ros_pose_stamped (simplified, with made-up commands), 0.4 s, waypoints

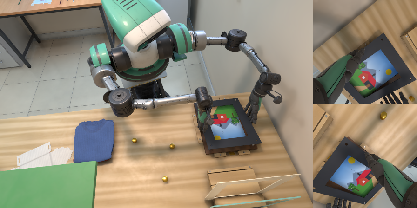R 500 236 93, 16 79 -59, -16 -57 -81, 29, tips 55 104 74, 27 142 98, 4 153 102, -18 144 99, -40 122 87. L 513 345 94, -8 -82 -57, -27 -53 80, 29, tips 56 -104 74, 27 -144 96, 5 -153 102, -18 -146 96, -40 -121 87. Base. Camera 859 -146 922, -55 14 -82, 33 94 -6
right_pose: {position: {x: 0.5004, y: 0.2358, z: 0.0934}, orientation: {x: -0.885, y: 0.108, z: -0.034, w: 0.451}}
right_gripper: {position: 0.0293}
right_thumb: {thumb_x: 0.0553, thumb_y: 0.1036, thumb_z: 0.0742}
right_index: {index_x: 0.0269, index_y: 0.1425, index_z: 0.0981}
right_middle: {middle_x: 0.0042, middle_y: 0.1534, middle_z: 0.1024}
right_ring: {ring_x: -0.0178, ring_y: 0.1437, ring_z: 0.0987}
right_little: {little_x: -0.0396, little_y: 0.1221, little_z: 0.0865}
left_pose: {position: {x: 0.5134, y: 0.3450, z: 0.0940}, orientation: {x: 0.874, y: -0.140, z: 0.029, w: 0.464}}
left_gripper: {position: 0.0295}
left_thumb: {thumb_x: 0.0556, thumb_y: -0.1042, thumb_z: 0.0740}
left_index: {index_x: 0.0266, index_y: -0.1441, index_z: 0.0960}
left_middle: {middle_x: 0.0048, middle_y: -0.1533, middle_z: 0.1015}
left_ring: {ring_x: -0.0179, ring_y: -0.1462, ring_z: 0.0963}
left_little: {little_x: -0.0396, little_y: -0.1214, little_z: 0.0873}
base: {forward: 0.0000, left: 0.0000, turn_left: 0.000}

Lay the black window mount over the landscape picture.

right_pose: {position: {x: 0.5037, y: 0.2350, z: 0.0865}, orientation: {x: -0.879, y: 0.120, z: -0.015, w: 0.461}}
right_gripper: {position: 0.0267}
right_thumb: {thumb_x: 0.0549, thumb_y: 0.1039, thumb_z: 0.0743}
right_index: {index_x: 0.0268, index_y: 0.1420, index_z: 0.0987}
right_middle: {middle_x: 0.0049, middle_y: 0.1524, middle_z: 0.1023}
right_ring: {ring_x: -0.0178, ring_y: 0.1446, ring_z: 0.0988}
right_little: {little_x: -0.0397, little_y: 0.1236, little_z: 0.0839}
left_pose: {position: {x: 0.5179, y: 0.3430, z: 0.0875}, orientation: {x: 0.872, y: -0.131, z: 0.007, w: 0.472}}
left_gripper: {position: 0.0266}
left_thumb: {thumb_x: 0.0562, thumb_y: -0.1035, thumb_z: 0.0747}
left_index: {index_x: 0.0265, index_y: -0.1402, index_z: 0.1007}
left_middle: {middle_x: 0.0037, middle_y: -0.1515, middle_z: 0.1039}
left_ring: {ring_x: -0.0172, ring_y: -0.1419, ring_z: 0.1005}
left_little: {little_x: -0.0398, little_y: -0.1237, little_z: 0.0838}
base: {forward: 0.0001, left: 0.0001, turn_left: 0.000}
